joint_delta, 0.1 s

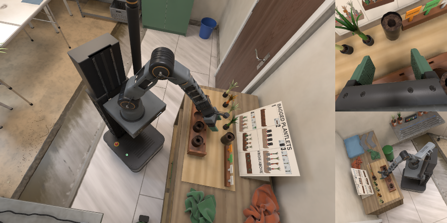R joints -37 23 118 79 -16 113, 504 275 146, 68 18 -71, 32 -95 6, 75. Torso joints 518. Base. Camera 468 -260 965, -25 41 -88, 74 67 11

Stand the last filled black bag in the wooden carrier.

R487588423420394666500 B500500500
